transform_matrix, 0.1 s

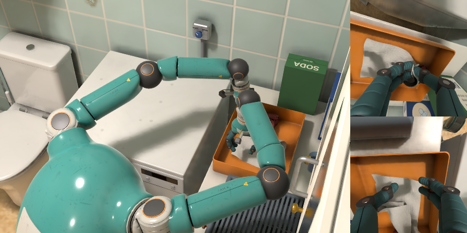R 536 -147 946, 0 0 -100, -44 90 0, 42, tips 0 -30 146, 12 29 146, -12 29 147. L 661 -51 960, 19 -10 -98, 79 61 9, 0, tips 0 17 143, 12 1 146, -12 1 144. Base. Camera -292 -765 2181, 45 53 -72, 74 -67 -3
right matrix: -0.900 -0.436 0.002 0.536 -0.436 0.900 -0.002 -0.147 -0.001 -0.002 -1.000 0.946; gripper: 0.042; thumb: 0.000 -0.030 0.146; index: 0.012 0.029 0.146; middle: -0.012 0.029 0.147
left matrix: -0.589 0.785 0.192 0.661 0.785 0.612 -0.096 -0.051 -0.193 0.094 -0.977 0.960; gripper: 0.000; thumb: 0.000 0.017 0.143; index: 0.012 0.001 0.146; middle: -0.012 0.001 0.144
base: 0.000 0.000 0.000

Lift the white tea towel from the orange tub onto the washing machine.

right matrix: -0.854 -0.520 0.002 0.538 -0.520 0.854 -0.001 -0.145 -0.001 -0.002 -1.000 0.945; index: 0.012 0.029 0.147
left matrix: -0.596 0.780 0.193 0.664 0.780 0.619 -0.094 -0.050 -0.193 0.094 -0.977 0.959; thumb: 0.000 -0.008 0.130; index: 0.012 0.022 0.132; middle: -0.012 0.019 0.133
